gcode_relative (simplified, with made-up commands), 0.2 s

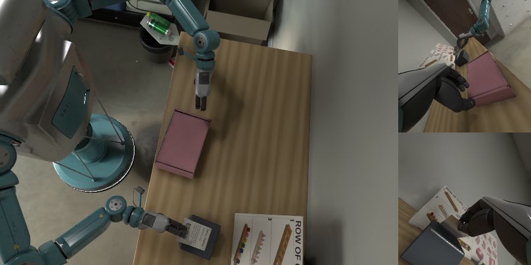R 589 -315 923, 82 -13 -56, 56 -9 83, 0, tips 15 43 124, 22 53 126, 4 54 125. L 551 136 953, 4 -14 -99, -24 96 -14, 31, tips 15 -24 124, 21 -69 125, 4 -70 126. Base. Camera 564 -303 1919, 1 31 -95, 98 21 8

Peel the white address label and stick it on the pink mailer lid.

T1 G91 G1 X3.7 Y-0.6 Z14.9 A0.0 B0.7 C-0.2 S0.4
T2 G91 G1 X0.0 Y0.0 Z0.0 A0.0 B0.0 C0.0 S31.4
